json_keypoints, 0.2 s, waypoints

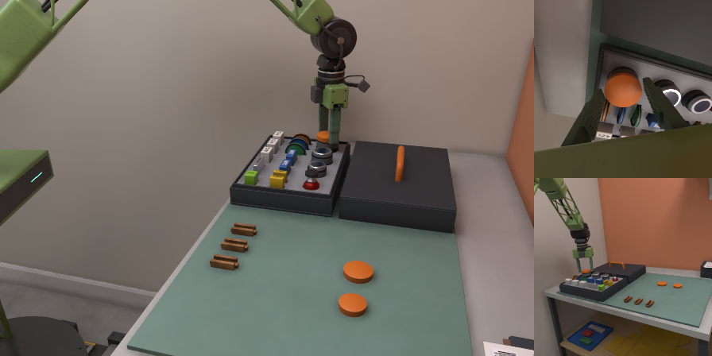R 915 222 907, 0 0 -100, 30 -95 0, 63. Base. Camera 834 -883 1332, -6 90 -44, 100 6 -1
{"arm": {"points": [915.1, 222.1, 1027.2, 903.0, 262.0, 907.2, 927.9, 182.6, 907.1]}, "base": [0.0, 0.0, 0.000]}

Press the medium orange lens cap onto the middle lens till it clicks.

{"arm": {"points": [914.1, 221.0, 1035.2, 902.6, 261.1, 915.2, 926.5, 181.4, 915.1]}, "base": [0.0, -0.2, 0.000]}
